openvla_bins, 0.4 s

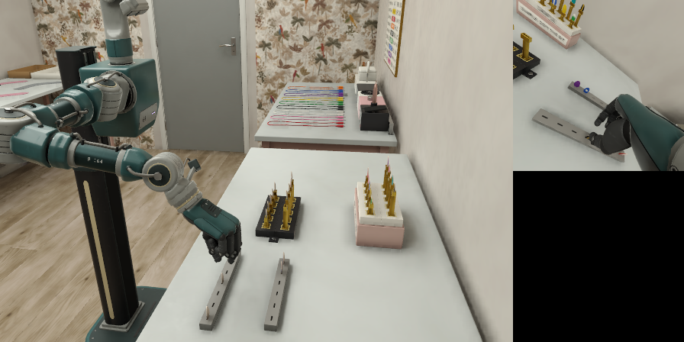R -68 181 884, 5 93 37, 96 5 -27, 5, tips 15 33 124, 15 61 125, 6 43 74, -9 40 66, -22 39 59. Base. Camera 579, -2 -92 -39

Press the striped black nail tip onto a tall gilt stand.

125 140 127 128 128 128 14 128 128 128 128 128 128 128 128 128 128 128 128 128 128 128 128 128 128
